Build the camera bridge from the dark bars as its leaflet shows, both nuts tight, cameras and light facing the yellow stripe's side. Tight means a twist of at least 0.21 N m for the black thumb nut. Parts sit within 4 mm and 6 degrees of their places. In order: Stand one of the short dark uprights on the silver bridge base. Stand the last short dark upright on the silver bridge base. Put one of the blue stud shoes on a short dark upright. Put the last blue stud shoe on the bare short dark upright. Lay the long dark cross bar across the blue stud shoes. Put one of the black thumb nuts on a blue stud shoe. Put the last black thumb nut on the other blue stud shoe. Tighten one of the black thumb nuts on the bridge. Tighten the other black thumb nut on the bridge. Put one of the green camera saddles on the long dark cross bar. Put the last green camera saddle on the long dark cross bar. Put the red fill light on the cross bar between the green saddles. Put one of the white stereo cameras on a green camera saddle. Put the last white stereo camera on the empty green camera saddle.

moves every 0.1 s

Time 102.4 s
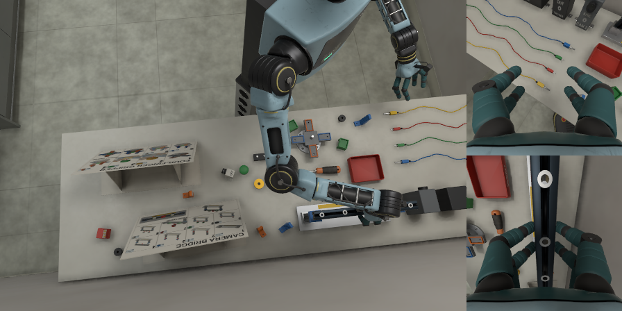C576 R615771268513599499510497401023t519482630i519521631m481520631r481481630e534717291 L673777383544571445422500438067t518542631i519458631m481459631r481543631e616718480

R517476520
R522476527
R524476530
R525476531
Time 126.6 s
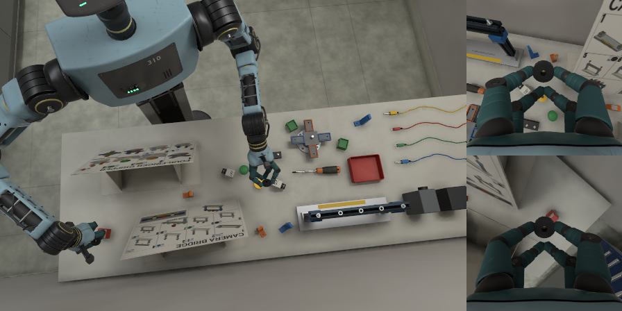C576 R384769246500600500421500439024t519480630i519520631m481505630r481495630e331697299 L529769294521571432404500471025t518519630i519478631m481495630r481505630e510737408

B504533490
B505538488
B506543487
B507548485
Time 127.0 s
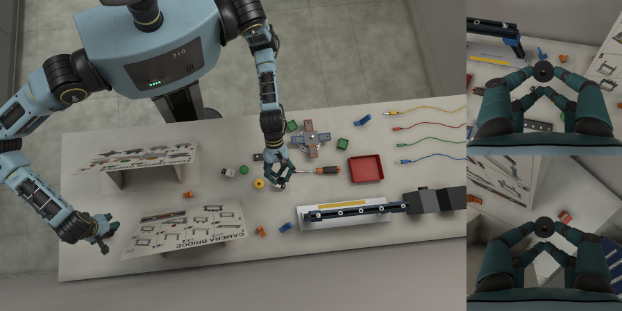C576 R395769253500600500419500442024t519480630i519520631m481505630r481495630e344697308 L542769296518571432403500474025t518519630i519478631m481495630r481505630e526737410

B507553484
B508557482
B509560481
B509564480
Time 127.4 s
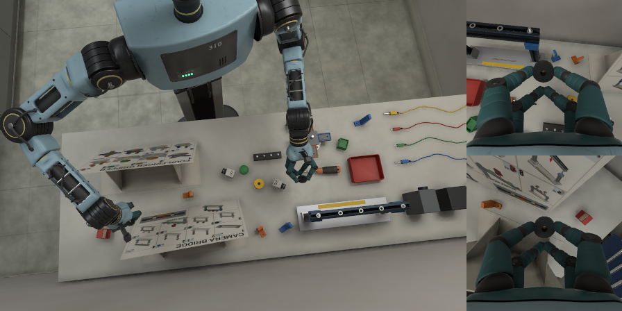C576 R413769263500600500416500446024t519480630i519520631m481505630r481495630e363697319 L562769298515571431402500479025t518519630i519478631m481495630r481505630e550737412

B509566480
B509568479
B510570479
B510572478
